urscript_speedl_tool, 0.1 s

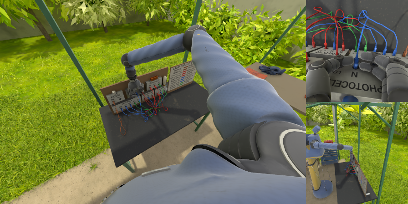R -154 699 697, 5 100 7, -85 8 -51, 15, tips 0 -20 159, 15 17 159, -15 18 159. Base. Head -23 49. Camera 919, 0 76 65, 100 0 0

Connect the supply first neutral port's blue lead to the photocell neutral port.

speedl(in_tool([0.003, 0.000, -0.003, 0.00, 0.00, 0.00]), a=5)
rq_move(211)
set_thumb([0.000, 0.011, -0.001])
set_index([0.000, 0.000, 0.000])
set_middle([0.000, 0.000, 0.000])
set_base([0.000, 0.000, 0.00])
set_head([0.00, 0.00])
